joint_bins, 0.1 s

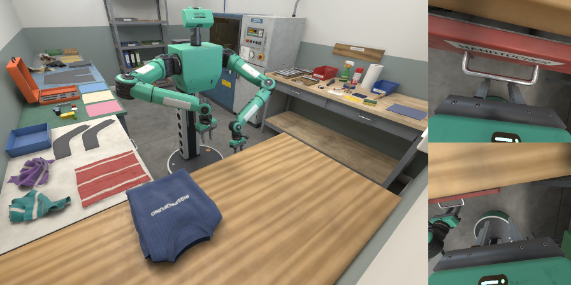R joints 91 52 -105 109 -91 72 57, 547 -243 939, 0 8 -100, -1 -100 -8, 39. L joints 72 15 -119 91 44 -59 99, 555 28 709, 36 0 -93, -2 -100 0, 39. Torso joints 676. Base. Camera 1287 -755 1555, -65 49 -58, 59 81 3

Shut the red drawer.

128 128 128 128 128 128 128 91 128 128 128 127 128 128 127 91 128 128 128 128
